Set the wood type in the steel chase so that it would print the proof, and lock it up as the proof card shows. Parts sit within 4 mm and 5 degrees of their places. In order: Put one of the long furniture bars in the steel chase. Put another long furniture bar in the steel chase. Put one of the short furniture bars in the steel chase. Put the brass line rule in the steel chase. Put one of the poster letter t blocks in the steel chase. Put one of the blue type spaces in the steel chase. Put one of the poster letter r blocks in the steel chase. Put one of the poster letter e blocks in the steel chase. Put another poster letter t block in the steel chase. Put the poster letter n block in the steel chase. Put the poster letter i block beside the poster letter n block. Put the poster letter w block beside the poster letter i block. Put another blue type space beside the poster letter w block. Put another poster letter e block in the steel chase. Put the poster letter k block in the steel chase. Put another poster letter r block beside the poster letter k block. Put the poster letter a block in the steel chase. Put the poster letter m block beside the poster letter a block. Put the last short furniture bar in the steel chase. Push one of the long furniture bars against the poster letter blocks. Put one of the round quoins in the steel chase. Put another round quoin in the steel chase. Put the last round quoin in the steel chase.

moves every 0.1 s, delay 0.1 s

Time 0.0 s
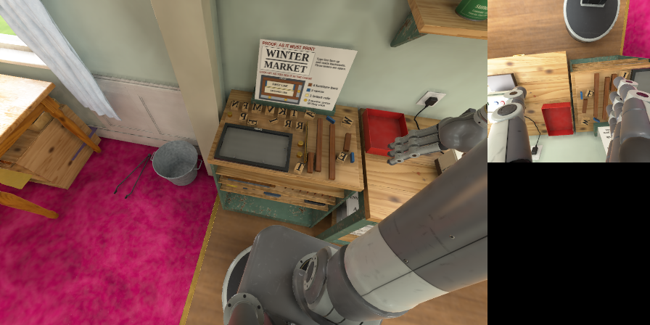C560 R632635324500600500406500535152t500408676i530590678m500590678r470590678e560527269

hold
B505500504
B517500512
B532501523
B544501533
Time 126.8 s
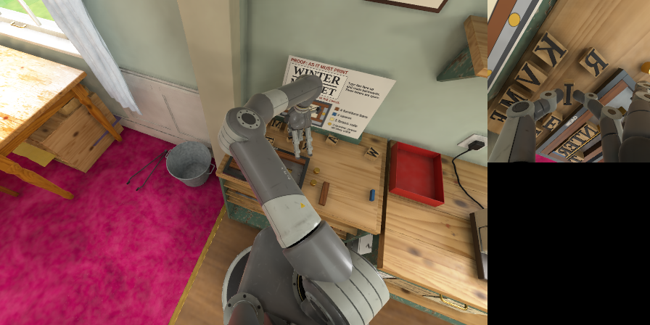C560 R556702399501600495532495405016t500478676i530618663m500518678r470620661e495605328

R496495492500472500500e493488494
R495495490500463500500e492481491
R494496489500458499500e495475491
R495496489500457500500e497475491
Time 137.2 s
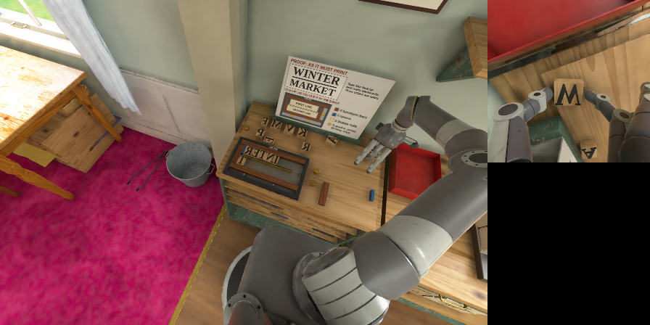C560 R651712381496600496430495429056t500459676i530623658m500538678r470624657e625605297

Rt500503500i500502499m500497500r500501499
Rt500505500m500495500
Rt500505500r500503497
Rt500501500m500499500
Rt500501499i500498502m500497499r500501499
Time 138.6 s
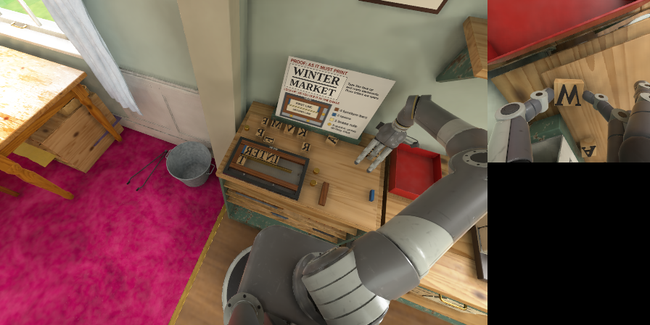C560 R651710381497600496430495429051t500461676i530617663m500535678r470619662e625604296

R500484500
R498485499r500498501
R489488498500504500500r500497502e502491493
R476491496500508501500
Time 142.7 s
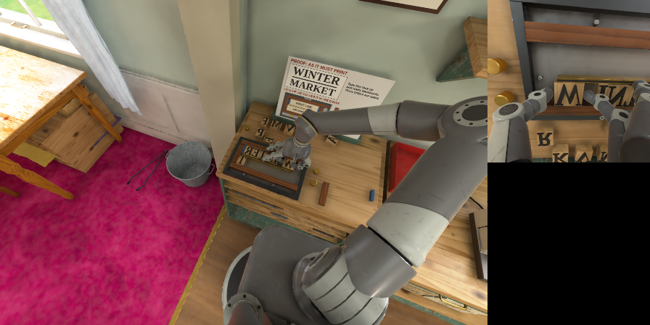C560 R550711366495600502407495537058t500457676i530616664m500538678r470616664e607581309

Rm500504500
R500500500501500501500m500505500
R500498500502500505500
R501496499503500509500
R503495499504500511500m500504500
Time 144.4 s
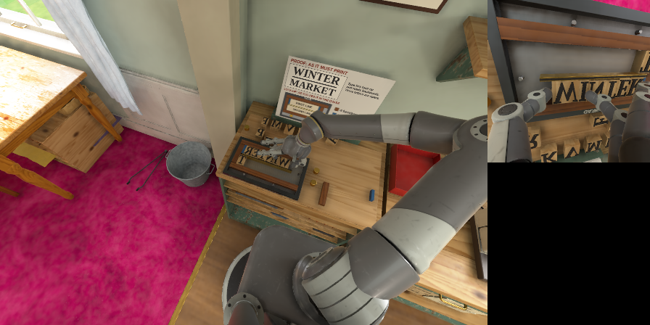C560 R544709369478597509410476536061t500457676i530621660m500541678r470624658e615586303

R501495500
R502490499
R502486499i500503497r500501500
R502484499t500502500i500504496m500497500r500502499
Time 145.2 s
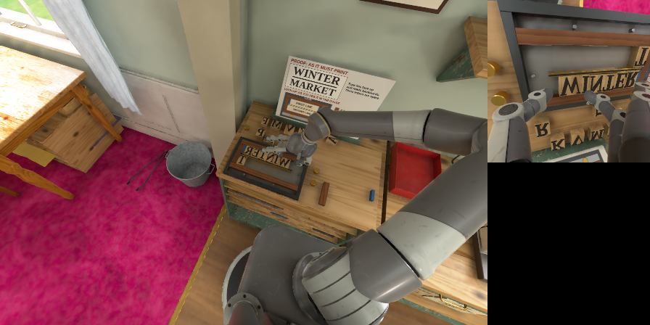C560 R551701365480597511415477547058t500458676i530619662m500539678r470622659e618577293

R550496478498524497500r500503497e509481465
R552497477498525497500i500506494m500501500r500503497e507482465
R553497477497525497500r500505496e505483467
R553498477496526498500e503485469
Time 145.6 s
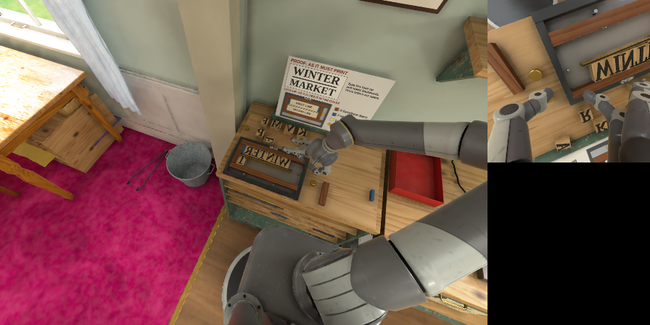C560 R574699356489598514437482575056t500459676i530618663m500538678r470619662e621570277

R552499477496526498500r500505496e502488471
R552499477497526498500r500504496e502490473
R553500477497526498500r500502498e502492475
R553501478496525499500e502495478
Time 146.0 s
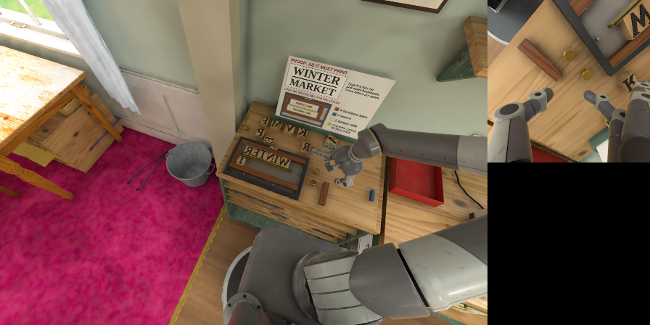C560 R600699344497599512477488597056t500459676i530619662m500539678r470624657e622565264

R553502478496525500500e502498480
R553502478496525499500e503500482
R551502478496525499500e504502484
R547503480496523500500
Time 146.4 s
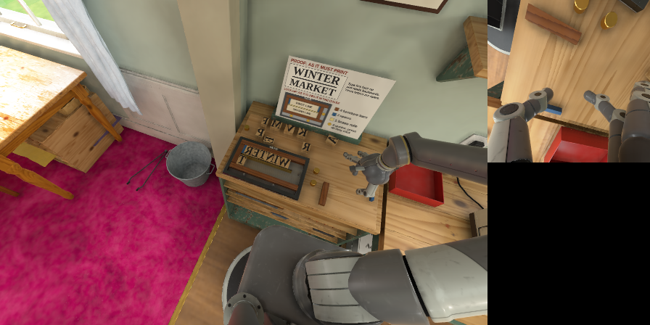C560 R621700335500600507511493599056t500459676i530619662m500539678r470625657e624565256

R538504484497518500500
R527505489498513500500
R514503495
R504501498500502500500
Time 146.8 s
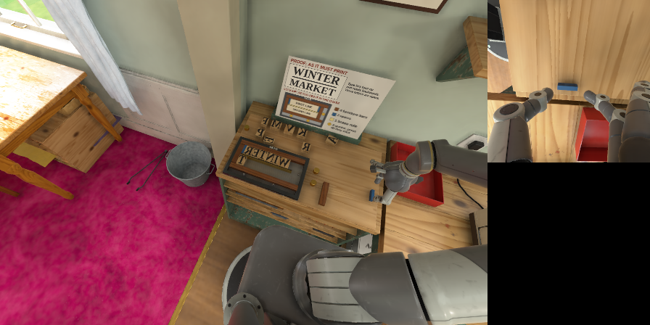C560 R636702329501600503536497593056t500459676i530619662m500539678r470625657e625567253

hold
hold
R499509501
R499518501
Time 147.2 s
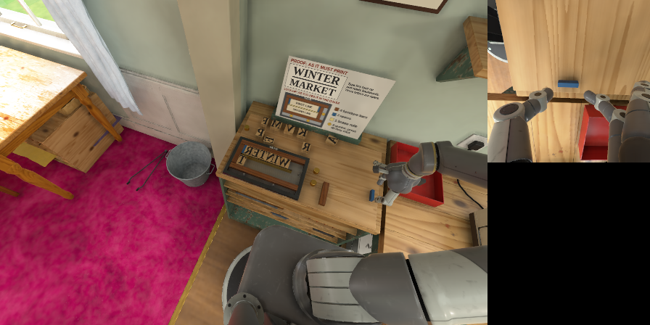C560 R636703329501600503536497593056t500459676i530619662m500539678r470625657e626568254

R500520501500501499500e507512506
R500517500
R499513500
R499509500500500500500t500503500m500497500
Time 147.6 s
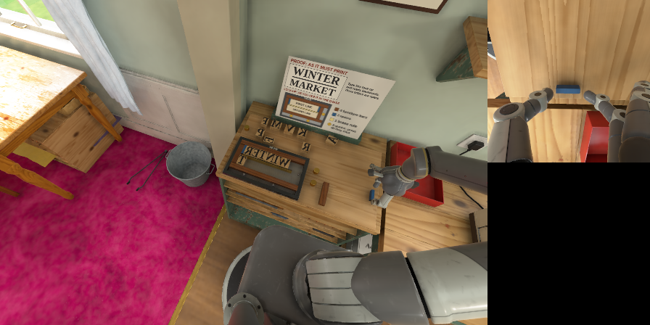C560 R636710329501600503537496593056t500459676i530619662m500539678r470625657e628573256

R500506499i500504496r500498502
R500503500i500506495r500500499
R500501500t500503499i500505496m500497499r500498502
Rt500501499m500499500r500501499
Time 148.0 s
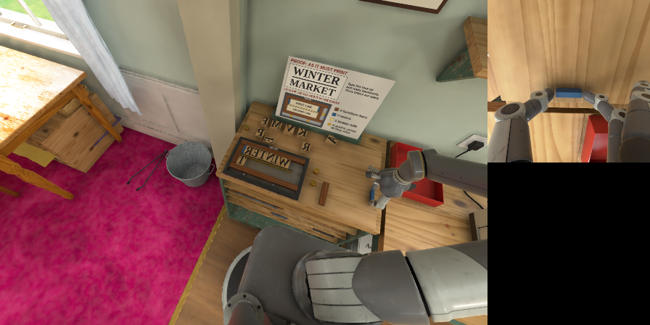C560 R636713329501600503537497593051t500461676i530622660m500536678r470623658e629574257

R500500500t500505500i500503497m500496501
Rt500505500m500496501
Rm500495500
Rt500501500i500499500m500497499r500502498
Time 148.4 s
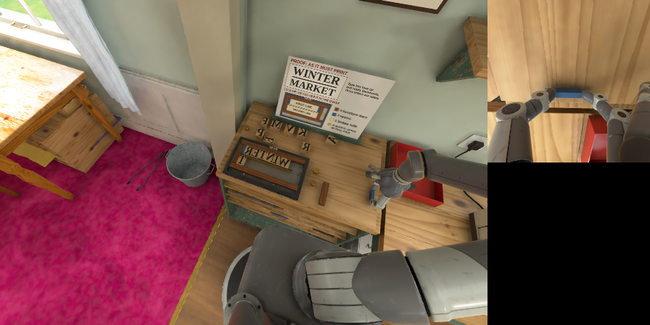C560 R636713329501600503537497593047t500464676i530624658m500534679r470622660e629574257

Ri500496503r500500499
Ri500494505r500499500
Ri500497503r500499500
Ri500496503
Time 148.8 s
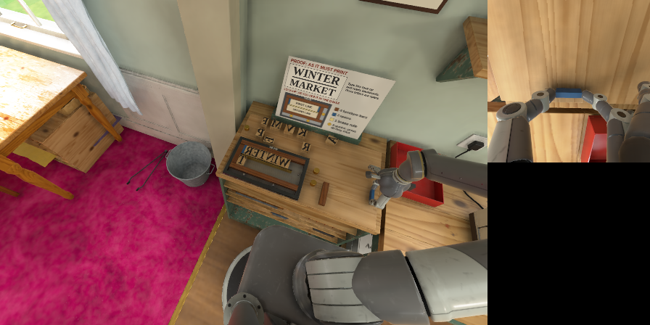C560 R636713329501600503537497593047t500464676i530620661m500534678r470616664e629574257

R500497500i500496503r500503497
R500493500
R500489500
R500486500
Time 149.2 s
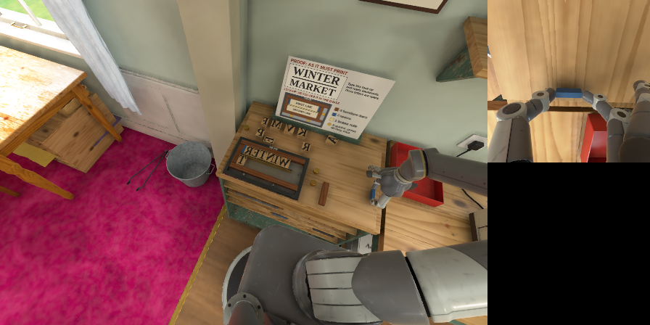C560 R636710329501600503537496593047t500464676i530616664m500534678r470614666e628572256

R500485500
R498485500
R489488503
R478491507e495494505
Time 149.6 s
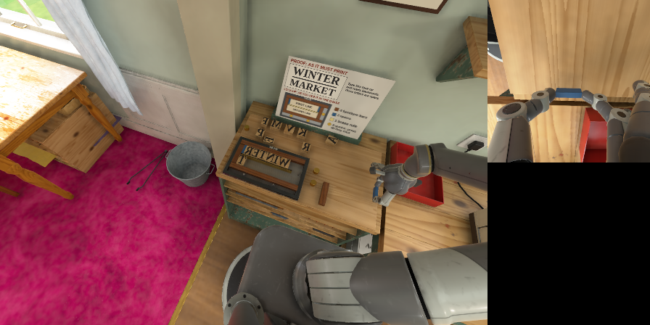C560 R633703330501600503537496593047t500464676i530616664m500534678r470614666e625567255

R465493513e493493512
R455494516e491491519
R449494518e489491524
R447495519e488492527
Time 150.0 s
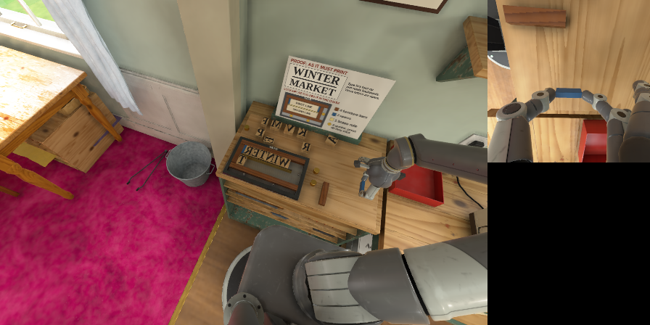C560 R613700337502600503537496593047t500464676i530616664m500534678r470614666e622563262

R446497519e488494529
R446498518e488497530
R446499518e487499531
R446500519500500501500e486501533
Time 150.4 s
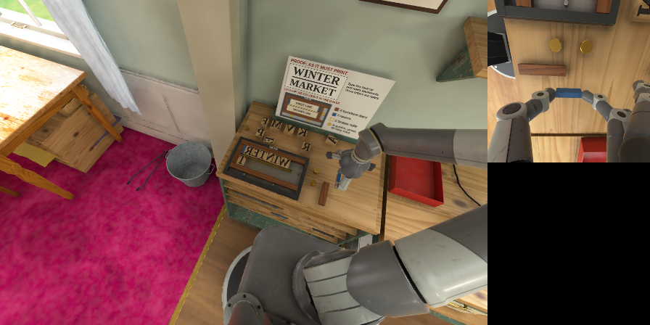C560 R591700344502600503537496593047t500464676i530616664m500534678r470614666e616561276

R446501519e485503534
R447502518e484505535
R449504518e484507535
R452505517e483509534
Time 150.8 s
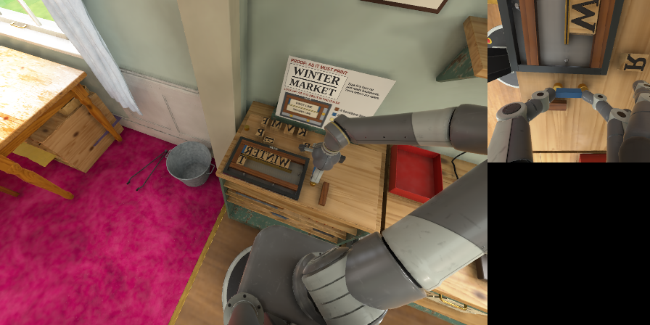C560 R565701354501600503538497593047t500464676i530616664m500534678r470614666e608564292

R461506513e486509527
R473506509e489507520
R487503504e495504510
R496501501e499502502
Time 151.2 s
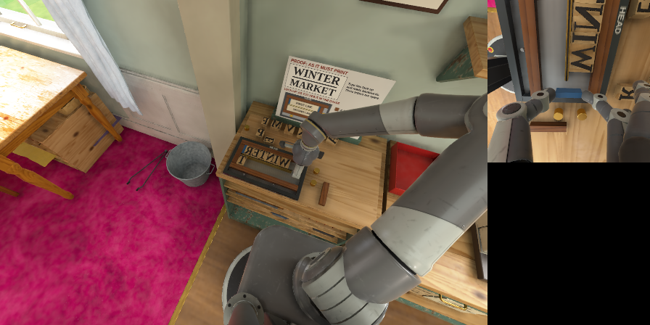C560 R555703357501600503537497593047t500464676i530616664m500534678r470614666e603567302

Re501501499
hold
hold
R501503499
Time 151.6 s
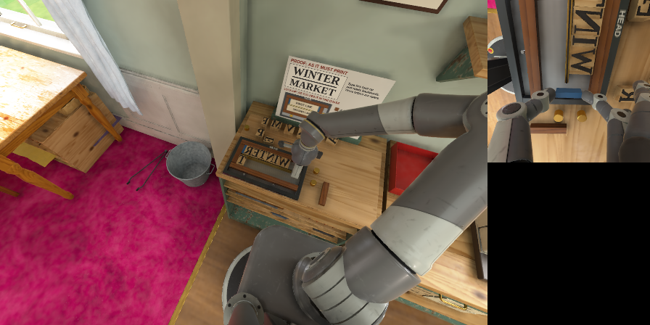C560 R555703357501600503537497593047t500464676i530616664m500534678r470614666e603567302

R501507499
R500509500
R500510500
R500512499
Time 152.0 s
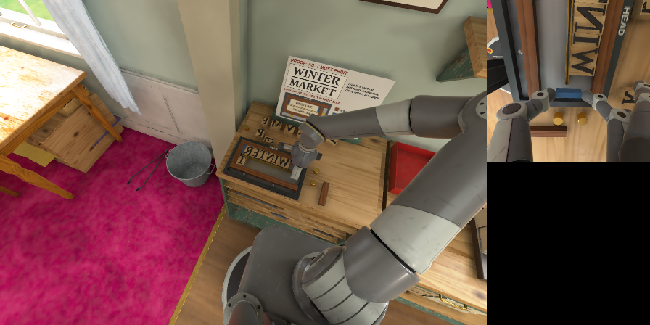C560 R555707357501600503537497593047t500464676i530616664m500534678r470614666e604569303

R500512499
R500510500
R500507500m500498500r500505496
R500503500t500501500m500499500r500502499
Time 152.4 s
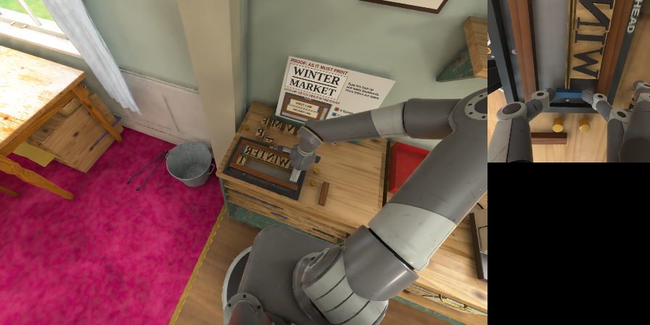C560 R555712356501600503537497593047t500464676i530616664m500534678r470614666e603572306

Rt500499500m500501500r500501500
Rt500497500m500502500
Rt500496500m500504500r500499501
Rt500496500m500504500
R500500500i500503498m500503500r500504497
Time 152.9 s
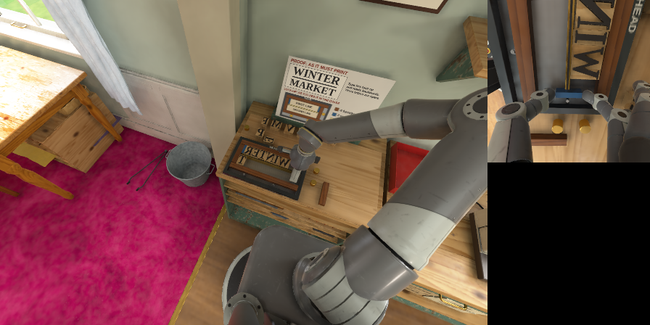C560 R555712357501600503537497593053t500461676i530616664m500538678r470614666e603572306

Ri500506496r500507494
R500500500501500499500i500507495r500508494
R500498499505501498500i500505496
R499496498509500496500i500503497r500505496e492487497
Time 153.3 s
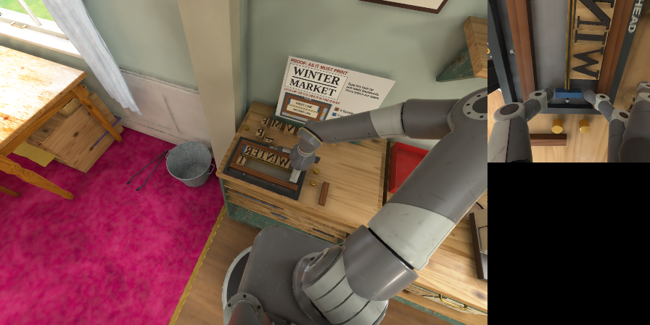C560 R555712357502600505538495593056t500459676i530622659m500539678r470619662e602570305

R499495497512500495500r500504496
R499495498511500496500r500503497
R502497505507500497500i500504497
R505499512
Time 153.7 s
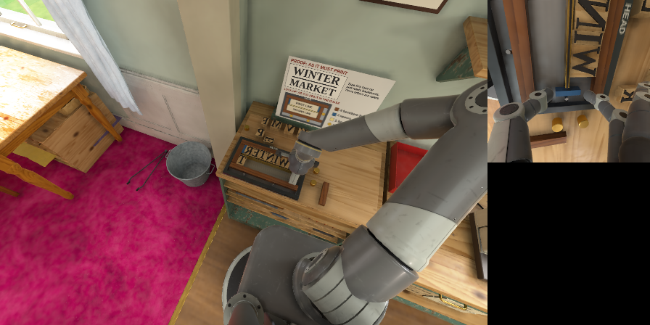C560 R555710357508598520537478590056t500459676i530621660m500539678r470623658e599565305

R506500515500500500500i500503497r500501499
R505500513
R504500510
R503500506
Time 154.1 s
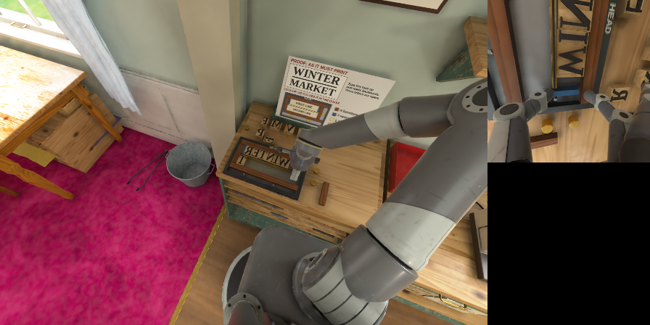C560 R558710363509597521537477590056t500459676i530625657m500539678r470624657e599566306

hold
hold
hold
R500494499497500501500
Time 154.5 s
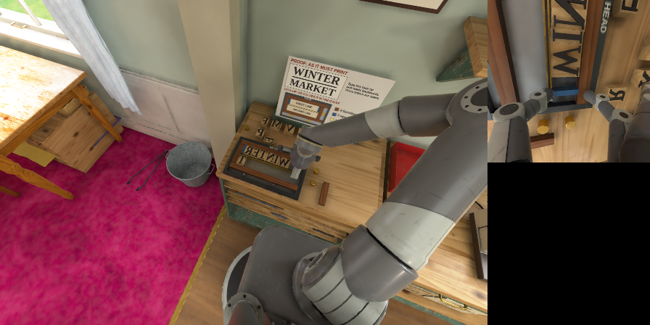C560 R558710363509597521537477590056t500459676i530625657m500539678r470625657e599566306

R500488499494500502500
R500484500491500504500
R499483502489499505500t500505500m500495500
R498487505492491503500
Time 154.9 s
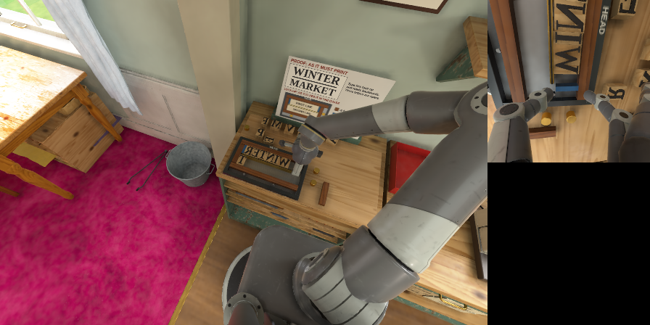C560 R558703363504600509537491592055t500459676i530625657m500538678r470625657e601565303

R494492509497481501500t500506500m500494500
R490494514500470500500t500506500m500494500
R488495517500461500500t500503499i500498502m500496499r500498502e503511507
R488496519500459500500t500503499i500495504m500496499r500496504e503514509
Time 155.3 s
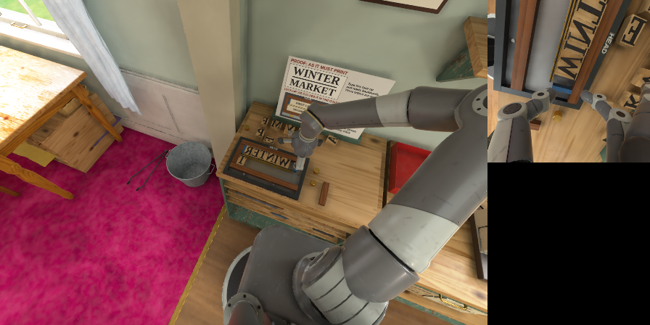C560 R554700369500600507494493600042t500466676i530625657m500531678r470624657e602568305

R488497519500459500500t500502500i500501500m500499500r500501500e501514510
R488497519500459500500r500501499e500514511
R488497519500459500500e498514512
R488498518500459500500r500501499e496514513
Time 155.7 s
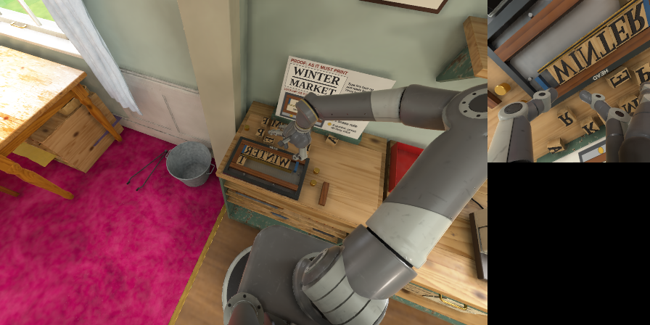C560 R548699378495600504430494571040t500467676i530624657m500531678r470621660e602574309

R487498518500459500500r500504496e495514514
R488498519500460500500e493513514
R488499519500459500500r500504496e491514515
R487500519501458499500e490515516
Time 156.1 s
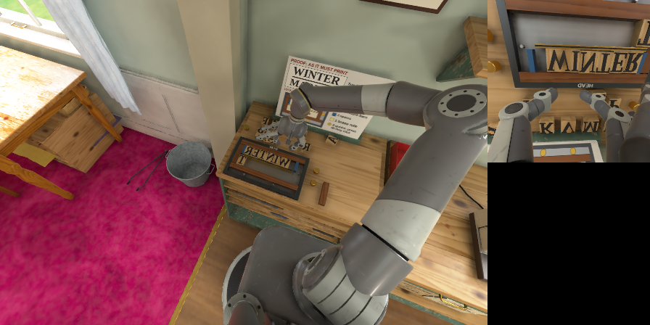C560 R543698385494600501403494524039t500468676i530625657m500530678r470622659e599580316

R486500520501457499500
R486500520500457500500
R487500519500458500500
R487501519501458500500e484513515
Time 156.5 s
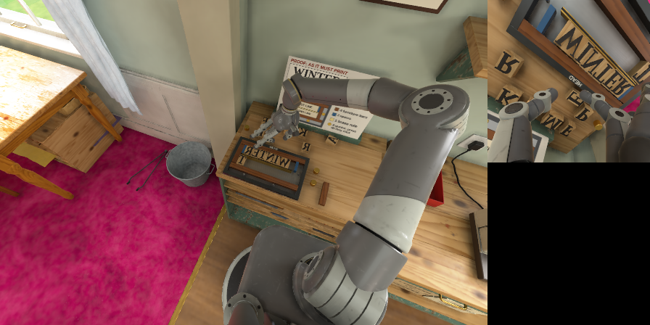C560 R536698395495600497413494452039t500468676i530625657m500530678r470622659e592586323

R487502520501458500500e483514515
R487503520501458499500e480512515
R488503517501462499500e481510513
R491504512501471500500e486509510
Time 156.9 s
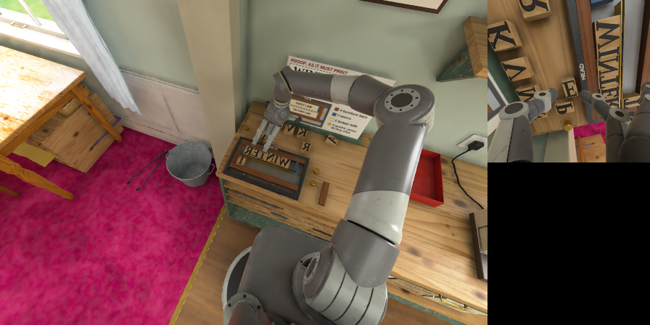C560 R531699403498600495456494411039t500468676i530625657m500530678r470622659e584592330

R495502508501482500500e492506506
Re497502502
R500500500500499500500
hold
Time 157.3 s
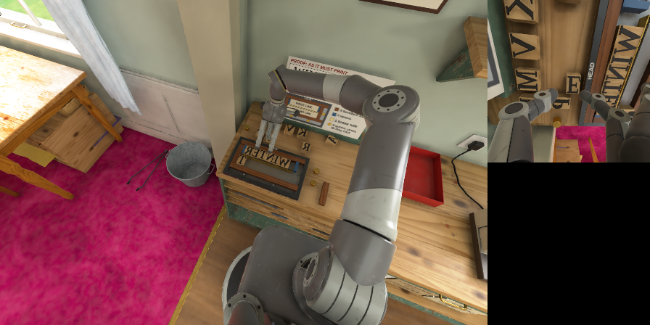C560 R530700404498600495466494406039t500468676i530625657m500530678r470622659e582594331

R500500500
R499504498
R498512495
R498517494
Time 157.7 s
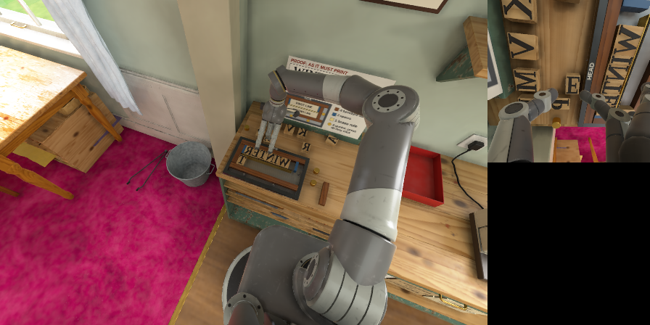C560 R530702403498600495465494406039t500468676i530625657m500530678r470622659e582594332

R499517495
R499514497
R500510499
R500506500
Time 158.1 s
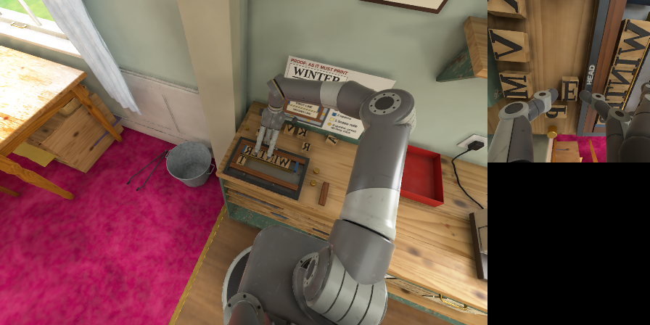C560 R529709402498600495465494406039t500468676i530625657m500530678r470622659e582597332

R500504500
R501502502
R502500505
R503500507500499500500
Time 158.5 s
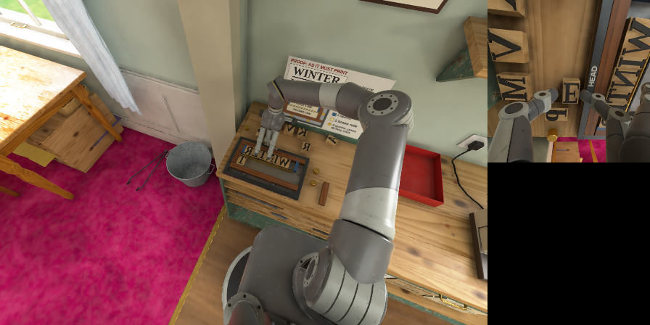C560 R530710403498600495466494406039t500468676i530625657m500530678r470622659e581598333

R503500507
R501500504
R499501499
R499503497t500502499i500499501m500497499r500502498
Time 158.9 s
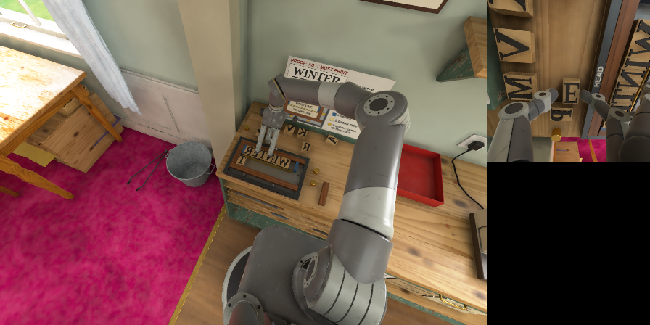C560 R530710404498600495466494406039t500468676i530625657m500530678r470622659e580599333

R500505498i500496504r500500499
R500504500t500502500i500500501m500497500r500503497
R500502500i500498502m500498500r500503498
Rt500501500r500503498
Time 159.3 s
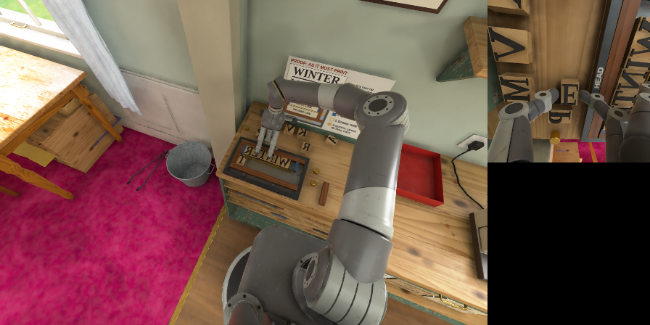C560 R530712404498600495466494406035t500469676i530623658m500528678r470620661e580600333

Rt500502500i500497502m500498500r500501499
Rt500503500i500503497m500497500r500503497
Rt500504500m500496500r500503497
Rt500504500m500496500
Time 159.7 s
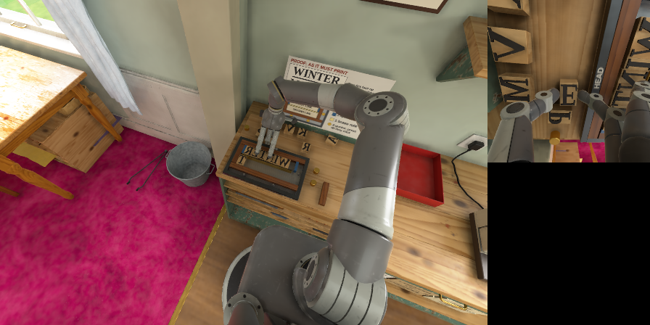C560 R530712404498600495466494406030t500472676i530620661m500526678r470621660e581600333

Rt500501500m500499500
Ri500502498m500498499r500502498
Ri500500499r500500499
Rt500502499m500496499r500499500
Ri500501499
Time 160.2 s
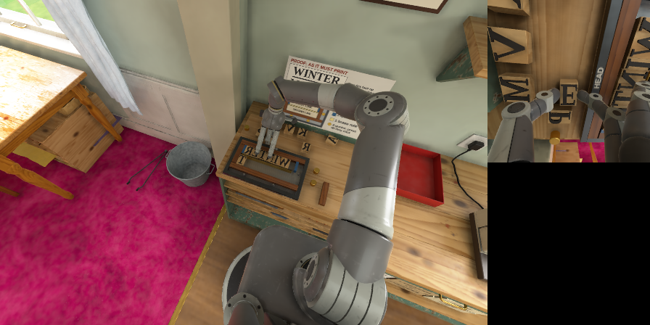C560 R530712404498600495466494406030t500472676i530616664m500525678r470616664e581600333

R500499500
R500496500
R500493500
R500489500e503497498
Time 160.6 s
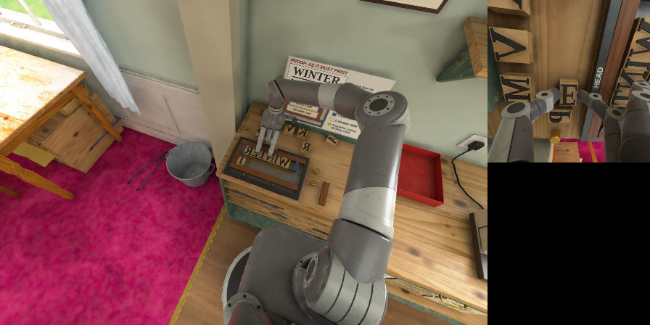C560 R530710404498600495466495406030t500472676i530616664m500525678r470614666e581599333

R500486500
R500485500
R499485499500502500500
R496487493500509500500
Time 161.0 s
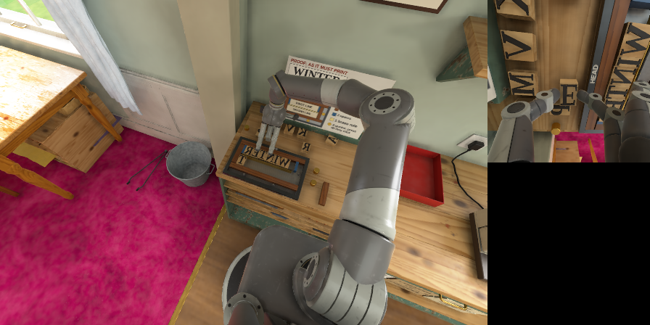C560 R530704404498600495465495406030t500472676i530616664m500525678r470614666e582596332

R493489485500517500500
R488491477500527500500e498473492
R484492471500535500500e487459490
R482493468499538500500e478454489
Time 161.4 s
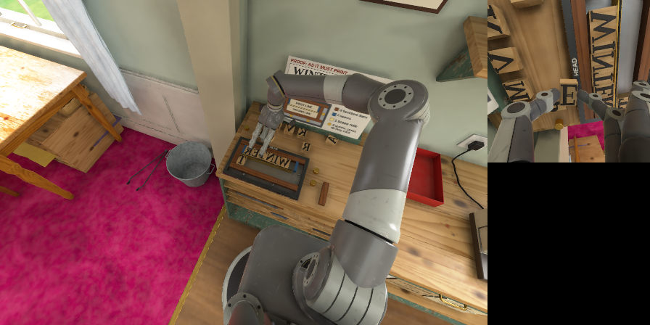C560 R524699393496600497427495432030t500472676i530616664m500525678r470614666e580583328

R482495467499539500500e471453487
R482498466499541500500e463454486
R481500464500543500500e455456484
R481502465500542500500e455463484
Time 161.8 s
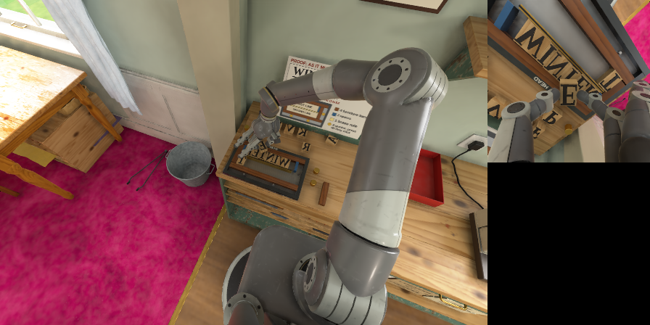C560 R516699379495600499402495482030t500472676i530616664m500525678r470614666e563563322

R483503467500539500500e463473486
R486505473499533501500e473484490
R489507479499525501500e480491495
R493506487499515500500e488496498
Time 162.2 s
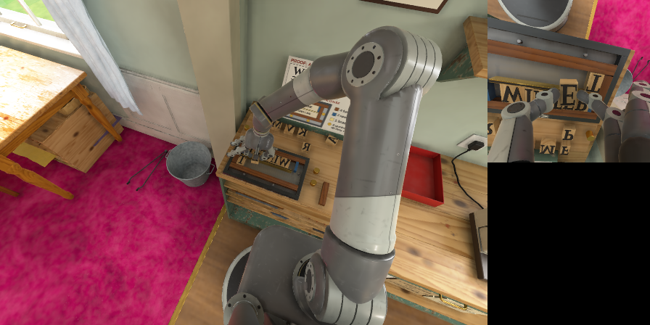C560 R510701368495600502406494533030t500472676i530616664m500525678r470614666e550555318

Re496499499
R500500499500501500500
hold
hold
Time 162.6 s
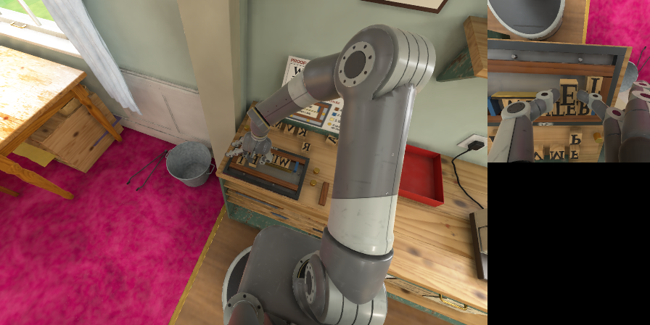C560 R509702366495600502408495538030t500472676i530616664m500525678r470614666e548554317

R500501500
R500504500
R499507499
R499509499500501500500
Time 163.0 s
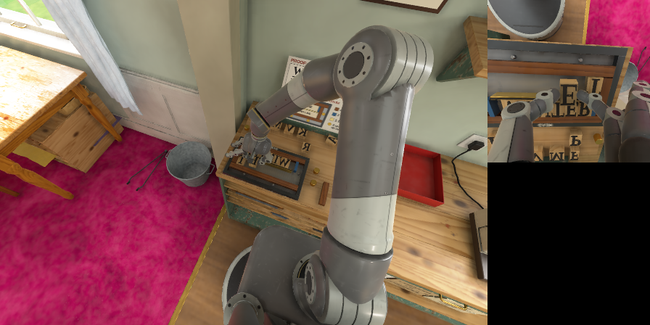C560 R509704366495600502408495538030t500472676i530616664m500525678r470614666e548555318

R500510500
R501511501
R501512500
R500510500
